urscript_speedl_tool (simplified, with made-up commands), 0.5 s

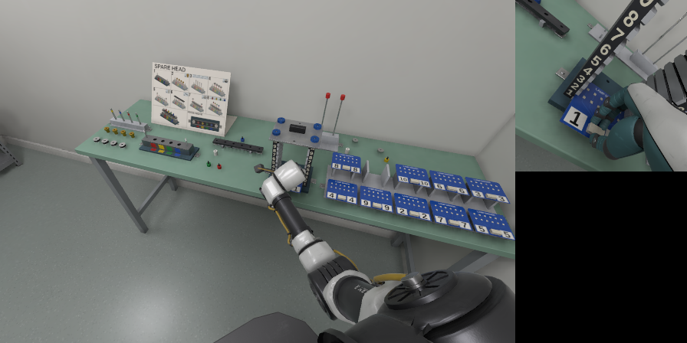R 114 677 591, 1 100 9, 29 -9 95, 9, tips 14 34 125, 24 58 126, 7 58 125, -10 43 56, -22 42 51. Base. Head -28 45. Camera 713, 0 71 70, 100 0 0

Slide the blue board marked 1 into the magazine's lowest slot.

speedl(in_tool([-0.002, 0.028, -0.010, -0.55, -0.03, 0.01]), a=5)
rq_move(200)
set_thumb([-0.003, -0.045, 0.009])
set_index([0.003, 0.030, 0.004])
set_middle([0.001, 0.032, 0.008])
set_ring([0.001, -0.001, 0.004])
set_little([0.000, 0.000, 0.000])
set_base([0.000, 0.000, 0.000])
set_head([0.00, 0.00])
